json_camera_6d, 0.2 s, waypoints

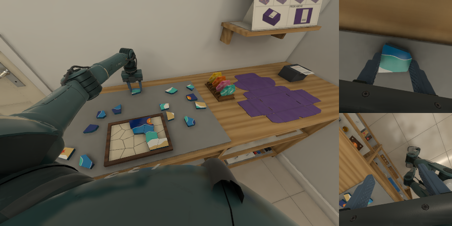R 418 43 158, 0 68 74, -6 74 -68, 80. L -212 -149 741, 0 67 74, 99 -12 11, 52. Base. Head 19 48. Camera 483, 0 -67 -74
{"right": {"position": [0.418, 0.043, 0.158], "rotation": [0.998, 0.047, -0.038, -0.060, 0.735, -0.675], "gripper": 0.080}, "left": {"position": [-0.212, -0.149, 0.741], "rotation": [-0.162, -0.735, 0.659, 0.987, -0.119, 0.111], "gripper": 0.052}, "base": [0.000, 0.000, 0.000], "head": [0.335, 0.839]}

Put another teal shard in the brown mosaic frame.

{"right": {"position": [0.418, 0.043, 0.158], "rotation": [0.998, 0.047, -0.038, -0.060, 0.735, -0.675], "gripper": 0.080}, "left": {"position": [-0.212, -0.149, 0.741], "rotation": [-0.162, -0.735, 0.659, 0.987, -0.119, 0.111], "gripper": 0.043}, "base": [0.000, 0.000, 0.000], "head": [0.334, 0.838]}
